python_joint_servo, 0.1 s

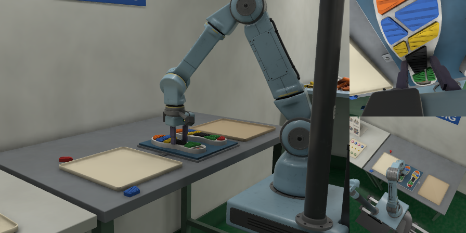R joints -17 20 4 123 -14 43 18, 437 141 43, 1 0 -100, -11 -99 0, 43. Torso joints 389. Base. Camera -365 1087 382, 63 -75 -20, -76 -65 0
arm.servo_j([-0.305, 0.347, 0.068, 2.141, -0.241, 0.755, 0.322])
arm.gripper.move(0.043)
torso.move(0.389)
base.move(0.000, 0.000, 0.000)

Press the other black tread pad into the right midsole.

arm.servo_j([-0.302, 0.347, 0.070, 2.139, -0.238, 0.759, 0.317])
arm.gripper.move(0.051)
